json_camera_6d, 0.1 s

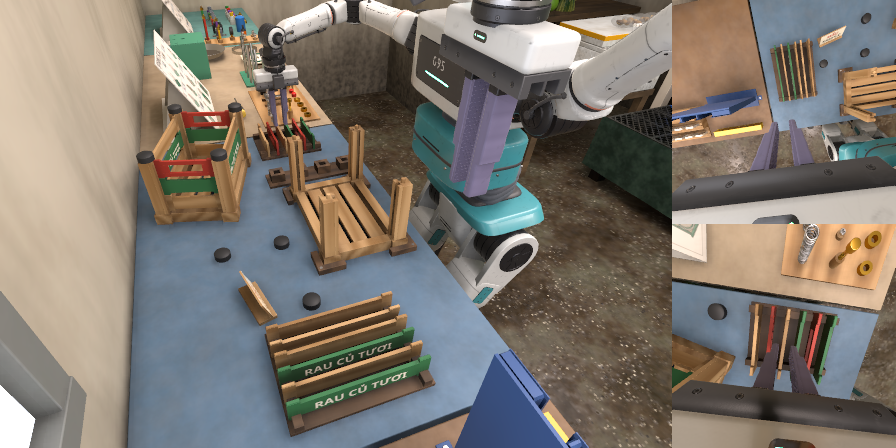R -182 -335 1317, 1 77 64, 94 -22 26, 20. L 150 -53 457, 1 77 64, -31 -60 73, 20. Base. Camera 667, -1 -77 -64
{"right": {"position": [-0.182, -0.335, 1.317], "rotation": [-0.336, -0.597, 0.728, 0.942, -0.218, 0.255], "gripper": 0.020}, "left": {"position": [0.150, -0.053, 0.457], "rotation": [-0.949, 0.204, -0.239, -0.314, -0.603, 0.734], "gripper": 0.020}, "base": [0.000, 0.000, 0.000]}

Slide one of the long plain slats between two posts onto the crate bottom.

{"right": {"position": [-0.182, -0.335, 1.317], "rotation": [-0.336, -0.599, 0.727, 0.942, -0.218, 0.256], "gripper": 0.020}, "left": {"position": [0.164, -0.041, 0.457], "rotation": [-0.934, 0.234, -0.269, -0.356, -0.602, 0.714], "gripper": 0.020}, "base": [0.000, 0.000, 0.000]}
